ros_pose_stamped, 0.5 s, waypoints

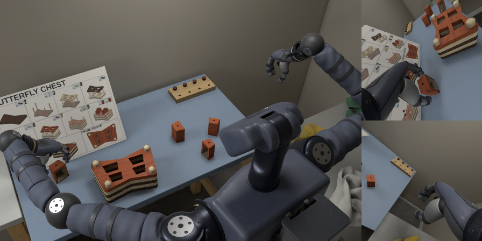R 418 -451 253, 0 0 -100, 100 -9 0, 32, tips 15 23 124, 23 70 126, 6 71 125, -10 40 66, -22 39 60. L 650 352 71, 0 0 -100, -20 98 0, 65, tips 15 -7 124, 24 -86 126, 7 -87 125, -10 -40 66, -22 -39 59. Base. Camera -297 500 1147, 57 -42 -71, -58 -81 1
right_pose: {position: {x: 0.4178, y: -0.4506, z: 0.2528}, orientation: {x: 0.740, y: 0.673, z: 0.002, w: 0.001}}
right_gripper: {position: 0.0324}
right_thumb: {thumb_x: 0.0152, thumb_y: 0.0231, thumb_z: 0.1242}
right_index: {index_x: 0.0235, index_y: 0.0701, index_z: 0.1257}
right_middle: {middle_x: 0.0058, middle_y: 0.0710, middle_z: 0.1255}
right_ring: {ring_x: -0.0100, ring_y: 0.0400, ring_z: 0.0655}
right_little: {little_x: -0.0216, little_y: 0.0390, little_z: 0.0597}
left_pose: {position: {x: 0.6499, y: 0.3519, z: 0.0706}, orientation: {x: -0.102, y: 0.995, z: 0.000, w: 0.002}}
left_gripper: {position: 0.0647}
left_thumb: {thumb_x: 0.0150, thumb_y: -0.0068, thumb_z: 0.1243}
left_index: {index_x: 0.0236, index_y: -0.0861, index_z: 0.1255}
left_middle: {middle_x: 0.0067, middle_y: -0.0869, middle_z: 0.1253}
left_ring: {ring_x: -0.0100, ring_y: -0.0402, ring_z: 0.0660}
left_little: {little_x: -0.0217, little_y: -0.0395, little_z: 0.0592}
base: {forward: 0.0000, left: 0.0000, turn_left: 0.000}

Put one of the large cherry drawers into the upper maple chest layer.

right_pose: {position: {x: 0.4179, y: -0.4504, z: 0.2525}, orientation: {x: 0.740, y: 0.673, z: 0.002, w: 0.001}}
right_index: {index_x: 0.0234, index_y: 0.0707, index_z: 0.1260}
right_ring: {ring_x: -0.0100, ring_y: 0.0400, ring_z: 0.0657}
right_little: {little_x: -0.0211, little_y: 0.0392, little_z: 0.0589}
left_pose: {position: {x: 0.6500, y: 0.3521, z: 0.0707}, orientation: {x: -0.107, y: 0.994, z: 0.000, w: 0.003}}
left_gripper: {position: 0.0523}
left_thumb: {thumb_x: 0.0150, thumb_y: -0.0135, thumb_z: 0.1243}
left_index: {index_x: 0.0235, index_y: -0.0793, index_z: 0.1255}
left_middle: {middle_x: 0.0067, middle_y: -0.0796, middle_z: 0.1253}
left_ring: {ring_x: -0.0100, ring_y: -0.0402, ring_z: 0.0659}
left_little: {little_x: -0.0212, little_y: -0.0393, little_z: 0.0593}
